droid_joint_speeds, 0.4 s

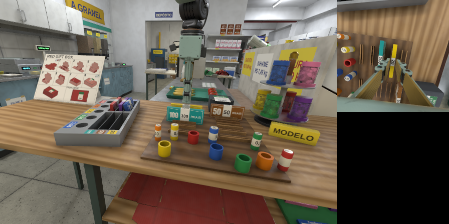R joints 28 49 77 0 55 62, 845 -438 109, 0 0 -100, 100 0 0, 22. Torso joints 149. Camera 189 -479 275, 92 17 -34, 20 -98 4

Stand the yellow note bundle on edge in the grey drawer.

[0.00, 0.04, 0.02, -0.01, -0.07, 0.00, 0.85, 0.000]
